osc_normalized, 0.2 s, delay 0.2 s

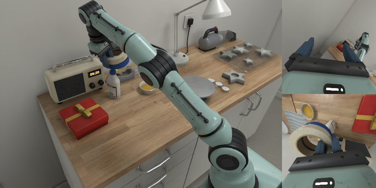R 52 -704 1084, -28 -10 -96, 91 28 -29, 21. L 227 68 1233, 56 -81 -14, -74 -57 36, 94. Camera 399 -19 1510, -48 -63 -61, -81 59 3

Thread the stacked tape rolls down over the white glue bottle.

[0.016, -0.014, -0.240, 0.036, -0.049, -0.031, 1.00, 0.000, 0.000, 0.000, 0.000, 0.000, 0.000, -1.00]
